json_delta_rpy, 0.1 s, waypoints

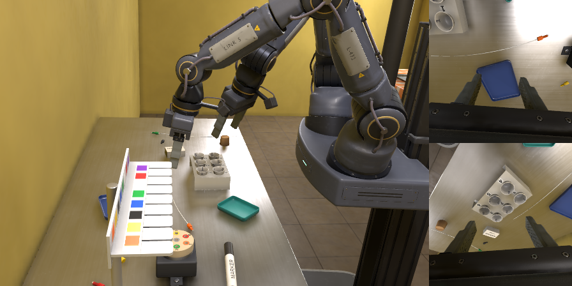R 412 74 169, 29 -21 -93, 58 81 0, 82. L 538 212 140, 18 0 -98, 0 100 0, 62. Base. Camera 463 1119 564, -2 -92 -39, -100 0 5

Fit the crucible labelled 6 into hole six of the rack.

{"done": true}
